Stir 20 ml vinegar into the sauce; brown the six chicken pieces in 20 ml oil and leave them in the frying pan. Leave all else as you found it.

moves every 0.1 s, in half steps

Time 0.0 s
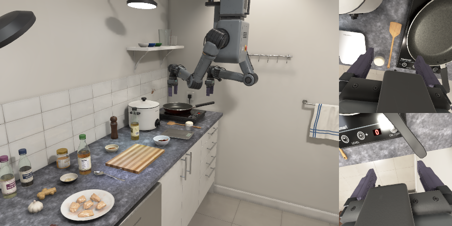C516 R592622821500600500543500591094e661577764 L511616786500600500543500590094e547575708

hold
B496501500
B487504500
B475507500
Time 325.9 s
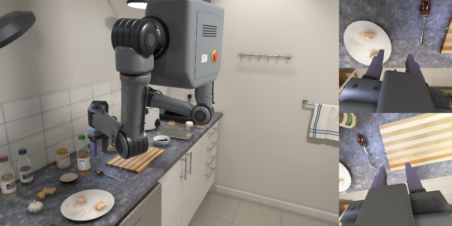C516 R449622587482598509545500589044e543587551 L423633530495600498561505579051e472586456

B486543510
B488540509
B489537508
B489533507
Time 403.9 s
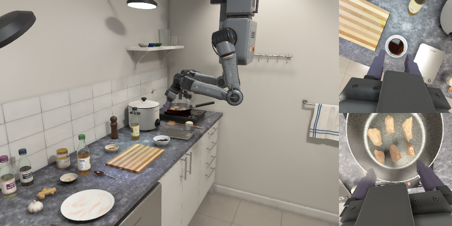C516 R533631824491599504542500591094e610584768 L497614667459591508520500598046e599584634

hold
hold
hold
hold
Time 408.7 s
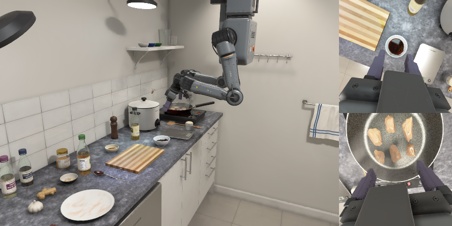C516 R533631824491599504542500591094e610584768 L497614667459591508520500598046e599584634

hold
hold
hold
hold
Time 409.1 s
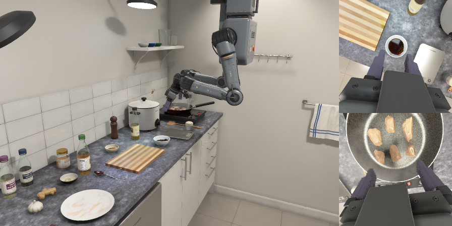C516 R533631824491599504542500591094e610584768 L497614667459591508520500598046e599584634

hold
hold
hold
hold
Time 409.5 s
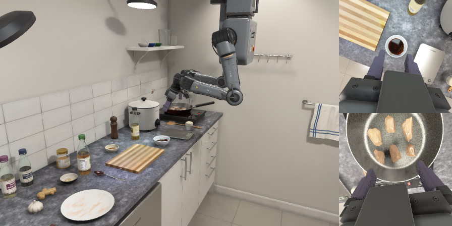C516 R533631824491599504542500591094e610584768 L497614667459591508520500598046e599584634

hold
hold
hold
hold
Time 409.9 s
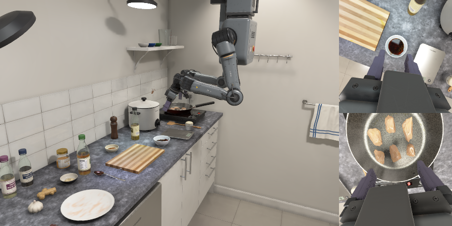C516 R533631824491599504542500591094e610584768 L497614667459591508520500598046e599584634

hold
hold
hold
hold
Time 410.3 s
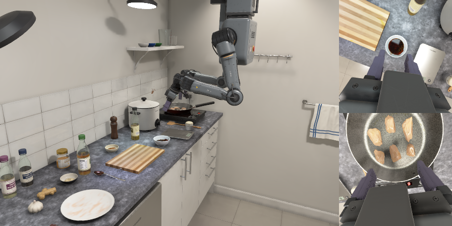C516 R533631824491599504542500591094e610584768 L497614667459591508520500598046e599584634

hold
hold
hold
hold
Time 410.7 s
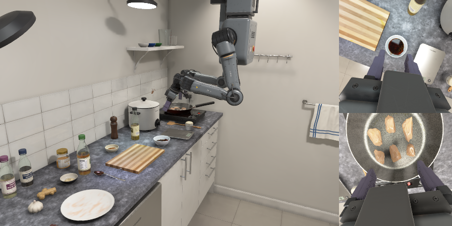C516 R533631824491599504542500591094e610584768 L497614667459591508520500598046e599584634

hold
hold
hold
hold
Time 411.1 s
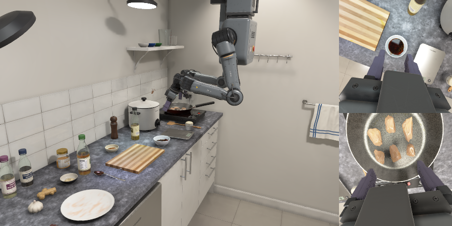C516 R533631824491599504542500591094e610584768 L497614667459591508520500598046e599584634

hold
hold
hold
hold
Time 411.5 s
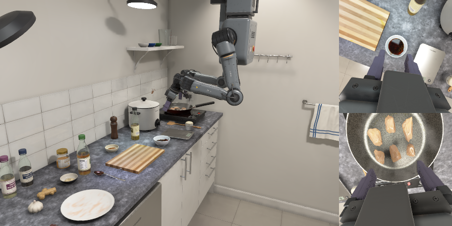C516 R533631824491599504542500591094e610584768 L497614667459591508520500598046e599584634

hold
hold
hold
hold
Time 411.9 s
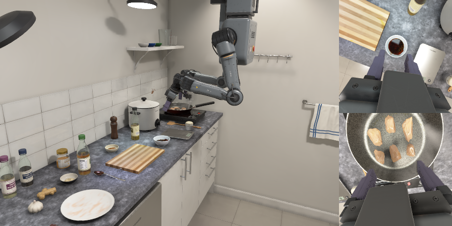C516 R533631824491599504542500591094e610584768 L497614667459591508520500598046e599584634

hold
hold
hold
hold
